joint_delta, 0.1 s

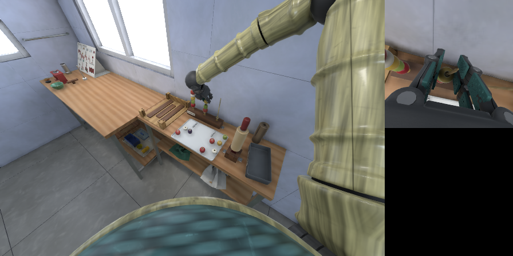R joints 132 16 33 104 84 61 -60, 836 -176 179, 47 -43 -77, -66 -75 1, 28. Torso joints 572. Head -6 46. Camera 130 -8 642, 69 -7 -72, -10 -99 0

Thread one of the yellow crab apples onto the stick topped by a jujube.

R488496496499489494513494
